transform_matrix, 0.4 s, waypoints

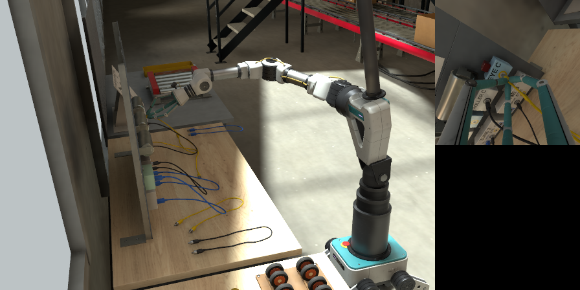R 899 -485 206, 91 -1 -41, -41 0 -91, 4, tips 0 -6 198, 9 5 199, -7 5 200. Base. Camera 1005 1561 986, -18 -88 -43, -97 23 -7
matrix: -0.012 -0.406 0.914 0.899 -1.000 0.001 -0.013 -0.485 0.004 -0.914 -0.406 0.206; gripper: 0.004; thumb: 0.000 -0.006 0.198; index: 0.009 0.005 0.199; middle: -0.007 0.005 0.200
base: 0.000 0.000 0.000

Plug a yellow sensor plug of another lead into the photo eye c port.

matrix: -0.010 -0.400 0.917 0.907 -1.000 0.001 -0.011 -0.481 0.003 -0.917 -0.400 0.212; gripper: 0.000; thumb: 0.000 -0.003 0.197; index: -0.004 -0.002 0.195; middle: 0.006 -0.003 0.194
